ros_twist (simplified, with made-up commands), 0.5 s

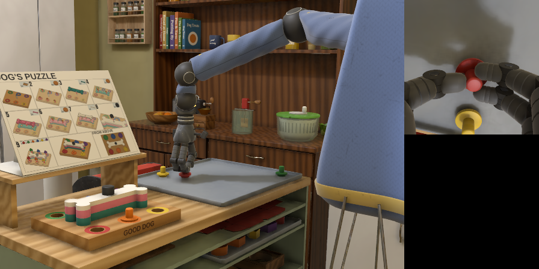R 877 -316 916, 0 0 -100, -22 98 0, 7, tips 0 -17 157, 15 13 159, -15 13 160. Base. Camera -244 1116 1338, 58 -80 -15, -81 -59 1

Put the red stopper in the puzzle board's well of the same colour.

twist: {linear: {x: -0.111, y: 0.158, z: 0.046}, angular: {x: 0.00, y: 0.00, z: 0.00}}
gripper: {position: 0.000}
thumb: {thumb_x: 0.000, thumb_y: 0.003, thumb_z: 0.002}
index: {index_x: 0.000, index_y: 0.000, index_z: 0.000}
middle: {middle_x: 0.000, middle_y: 0.000, middle_z: -0.002}
cmd_vel: {linear: {x: 0.000, y: 0.000}, angular: {z: 0.000}}
